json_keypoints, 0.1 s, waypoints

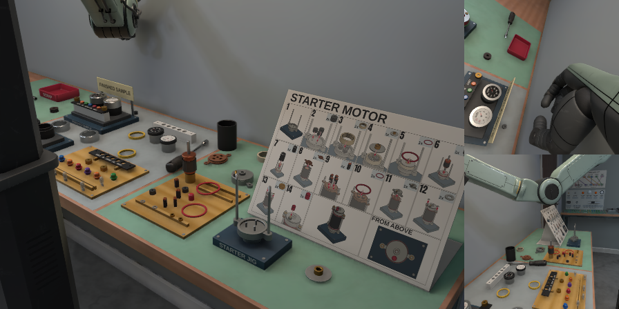R 618 497 256, 2 -14 -99, 32 94 -13, 8, tips 22 37 129, 24 76 130, 8 52 89, -14 49 80. Base. Camera -421 -728 580, 72 55 -42, 61 -80 -1
{"arm": {"points": [616.3, 513.3, 374.9, 614.0, 483.3, 257.9, 622.9, 509.8, 254.3], "thumb": [22.5, 36.9, 128.5], "index": [23.7, 76.1, 130.4], "middle": [7.9, 52.4, 89.5], "ring": [-13.5, 48.5, 79.9]}, "base": [0.0, 0.0, 0.000]}

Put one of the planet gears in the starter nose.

{"arm": {"points": [624.5, 516.7, 372.5, 627.8, 485.2, 255.9, 632.2, 512.5, 252.0], "thumb": [22.3, 36.8, 128.5], "index": [23.6, 76.3, 130.4], "middle": [7.8, 52.4, 90.0], "ring": [-13.5, 48.5, 79.6]}, "base": [0.6, 0.0, 0.000]}
